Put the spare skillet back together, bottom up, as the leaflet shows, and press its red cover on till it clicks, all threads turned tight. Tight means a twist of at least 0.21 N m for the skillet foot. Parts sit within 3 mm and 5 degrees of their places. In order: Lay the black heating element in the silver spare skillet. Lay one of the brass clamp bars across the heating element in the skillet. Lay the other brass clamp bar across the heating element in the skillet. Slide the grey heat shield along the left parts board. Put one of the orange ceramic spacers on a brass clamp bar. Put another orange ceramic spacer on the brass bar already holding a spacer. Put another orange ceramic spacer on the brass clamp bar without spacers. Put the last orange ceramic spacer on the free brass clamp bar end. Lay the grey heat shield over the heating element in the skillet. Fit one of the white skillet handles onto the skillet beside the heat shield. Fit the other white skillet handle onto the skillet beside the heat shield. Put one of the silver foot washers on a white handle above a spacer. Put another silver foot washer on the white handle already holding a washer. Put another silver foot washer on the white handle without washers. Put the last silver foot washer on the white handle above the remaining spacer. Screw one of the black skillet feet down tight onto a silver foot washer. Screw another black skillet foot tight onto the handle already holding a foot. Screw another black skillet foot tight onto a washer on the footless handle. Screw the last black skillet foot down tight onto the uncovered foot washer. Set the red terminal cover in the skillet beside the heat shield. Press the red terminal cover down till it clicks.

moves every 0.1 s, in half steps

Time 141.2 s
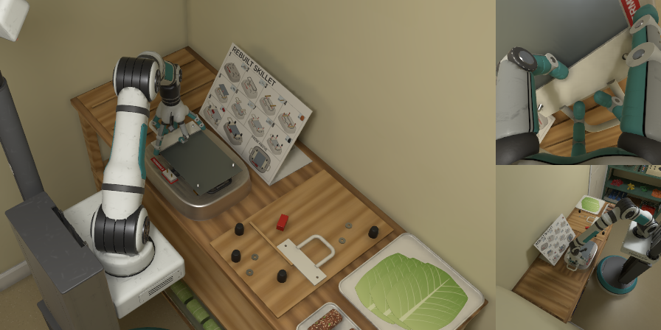C549 R453866601503600496436505577048t500466636i595469643m517526634r483526634l407470643e444739523

Rm501501500r499501500l500500501
Rt500499502m501502500r499502500
Rt500497504i502499499m502504503r497504503l497499498
Rt500497503i503499498
Rt500498501
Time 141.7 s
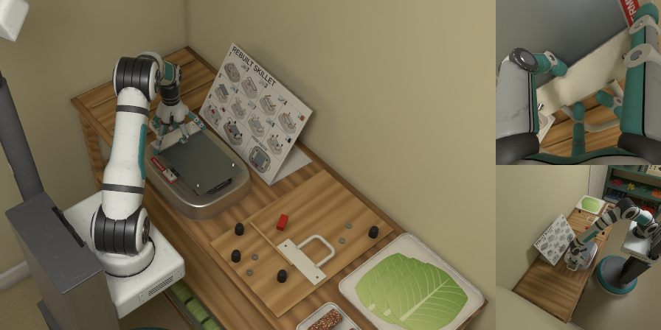C549 R453865601503600496436505577055t500463640i597468642m520529636r480529636l405469642e444739523

Rt500499500m501501501
Ri502499499m501501501l499500499
R500494496t500498503i506498496m503503504r498503504l492497494
R500492496t500499502i511497492m503502504r498502504l488496491
Rt500500499i508498494m502501503l488496491
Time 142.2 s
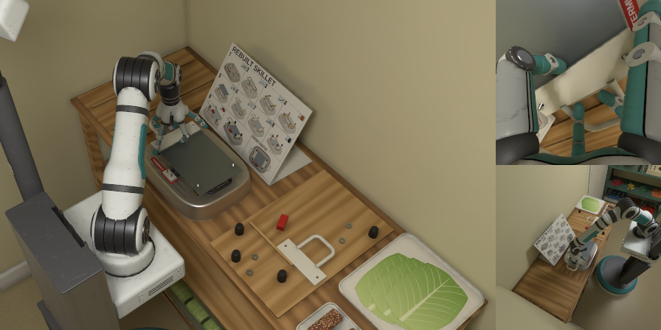C549 R453865600503600496436505577062t500461642i601467639m522532640r478532640l398467637e444739523

Rt500500499i510497492l492497494
Rt500500499i508498493l494498495
hold
Ri503499497
hold
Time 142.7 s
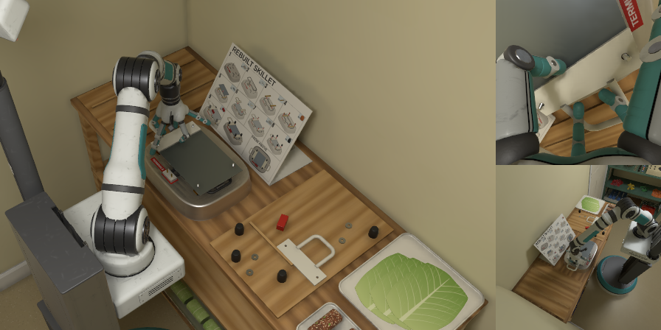C549 R453865600503600496436505577062t500461641i612464630m523532641r477532641l388463630e444739523

Rl499500499
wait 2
R500474496t500504496m498497496r502497496
R505450491t500507492m496494492r504494492
R526446472t500510493m494492493r505492493
R554454449t500509496m494492496r506491496
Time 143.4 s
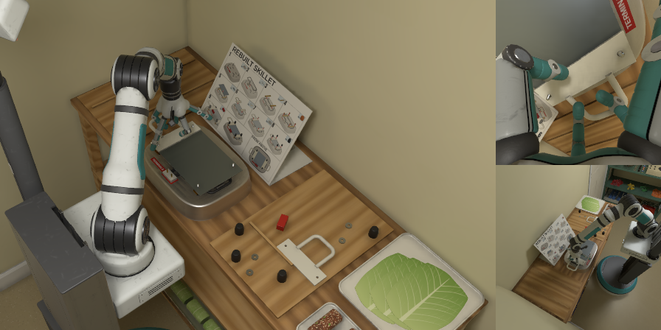C549 R456857598503600496436505577048t500468634i612464630m519526634r481526634l387463629e445734518

R575472429501500503500m494491498r506491498
R586488419m496495499r504495499
R591498415t500502500m497495500r503495500
R591504415t500503500m497497500r502497500
R589506414500502500500t500504500
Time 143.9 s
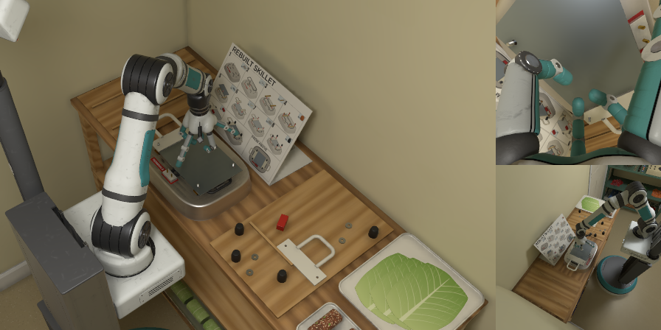C549 R479854576502600497436504577030t500475633i612464630m513518633r487517633l387463629e455724505

R588508415t500502499m500500499r501500499
R587508417501500498500t500505498i499500501m498497498r502497498l502501502
R583510419t500501500i501500499m500499500r501499500l500500501
R580510425500500500500t500501499i500500499m499499499r501499499
R579512426t500505497i496501503m497496497r503496497l504501504
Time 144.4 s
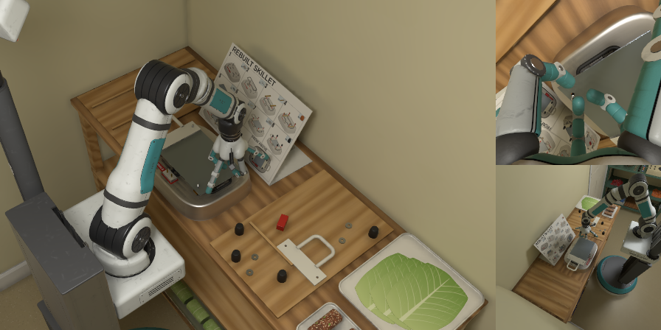C549 R503857554501600498436502577023t500479632i612464630m511516632r489515632l387463629e465721496

R582514421500500500500t500501501i501500499m500501501r499501501l501500500
R586514419i501499499l498499498
R588516415502502501500m502502502
R588518415i501500499r499501501
R590518416501500498500
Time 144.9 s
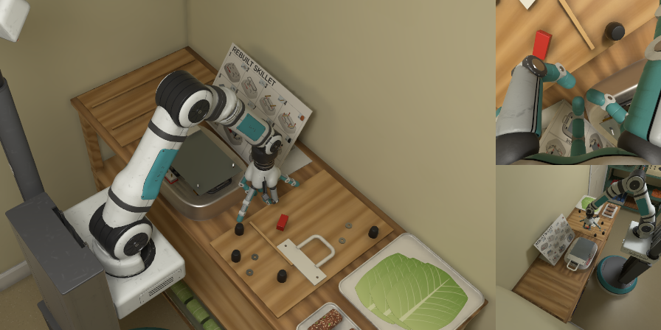C549 R527862532500600499437500577023t500480633i612463629m511516632r488516633l388463630e477723488

R590518416i501500500
R588520415
R588522415500500500500
R589522418
R586524419
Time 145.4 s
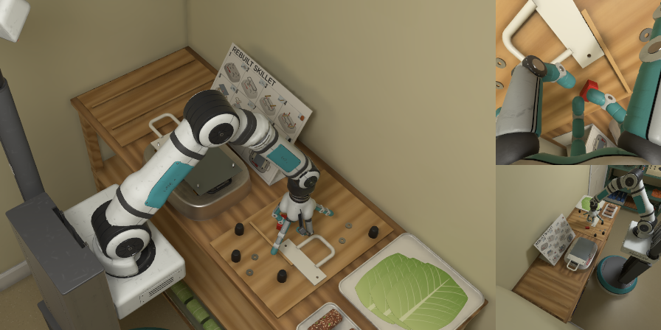C549 R552868509499600500436500577024t500480633i613463629m512516632r488516633l387463629e492729480

R581526423
R573526432
R555526447501502498500
R537524462
R519514481
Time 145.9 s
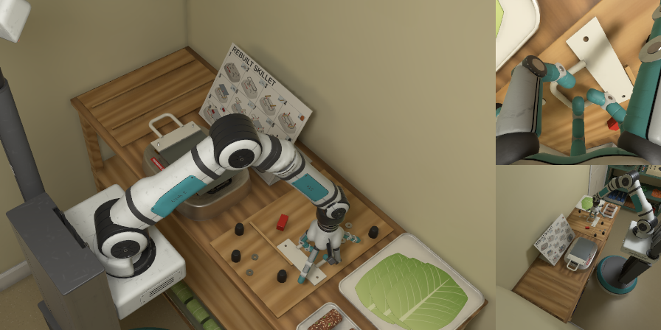C549 R570876492499600501437499578024t500480633i613463629m512516632r488516633l387463629e504738473

hold
R498498499
hold
hold
hold
R499498502
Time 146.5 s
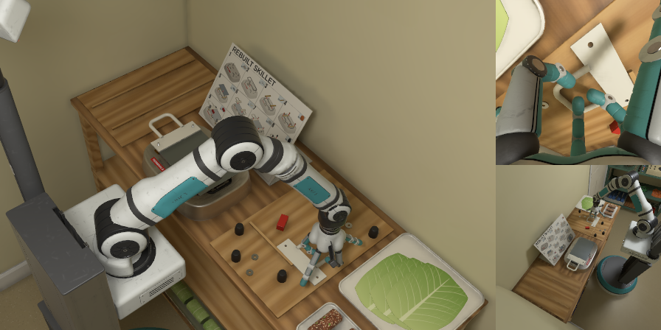C549 R571877491500600500437500578024t500480633i613463629m512516632r488516633l387463629e504739472

hold
R497498501
hold
hold
hold
R500518500500498500500
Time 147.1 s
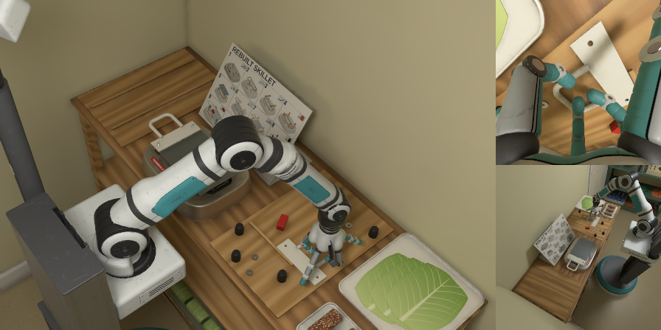C549 R571877492500600500437500578024t500480633i613463629m512516632r488516633l387463629e504739473

R500538500
R500540500500498500500
R498532499
R497524498
R498516499
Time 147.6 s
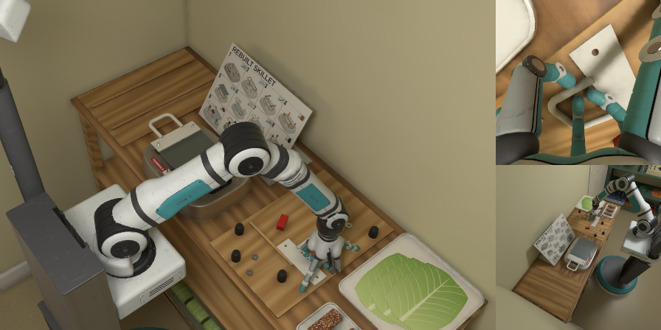C549 R571886492500600500436500577024t500480633i613463629m512516632r488516633l387463629e508745474

hold
hold
Rt500502500m500500501r501499500
Rt500505500m498497501r503496500
R498500499t500505500
Rt500505500m498496501r503496500
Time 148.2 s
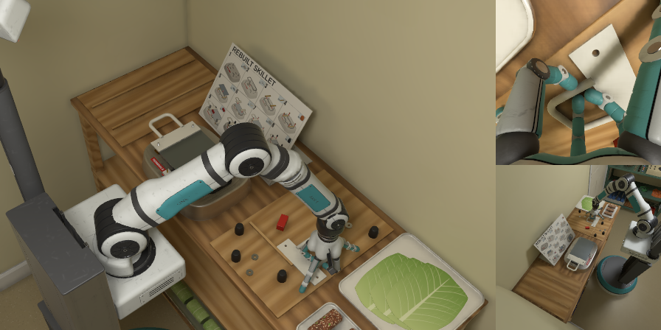C549 R571887492500600500436500577016t500485633i613463629m509513632r490513633l387463629e509745474

Rt500505500m497496501r503496500
Rt500500499m497496500r503496500
Rm497496500r502498500
Rt500509493i498500501m496494494r505494494l502501502
Rt500518486i496501504m492489487r509488487l504502504
Rt500523479i494502505m489484481r511484481l507502506
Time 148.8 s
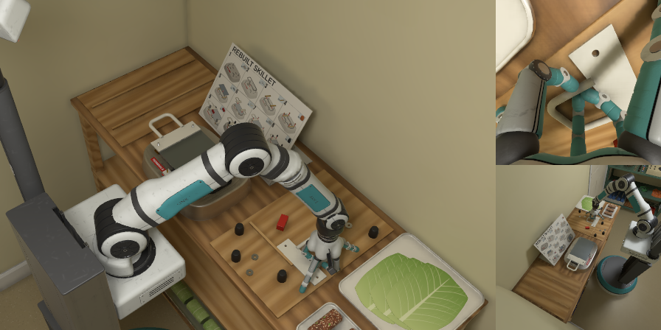C549 R571887492500600500436500577008t500488632i611464631m507510632r493510632l388464630e509745474

Rt500521481i494502505l507502506
Ri494502505r511483482l506502505
Ri494502505l506502505
Ri494502505m488483481l506502505
hold
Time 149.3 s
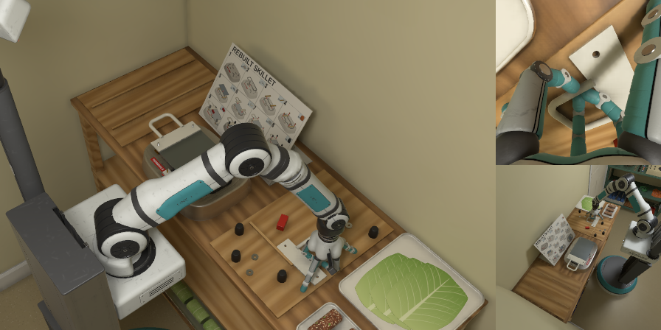C549 R571887492499600500436499577008t500489632i605466636m507510633r493510633l394466636e509745474

Ri494502505r511482481l506502504
R498494499
R497486498
R496474500500502500500t500519482i498501502m489482481l506502504
R491460504500508500500l506502504
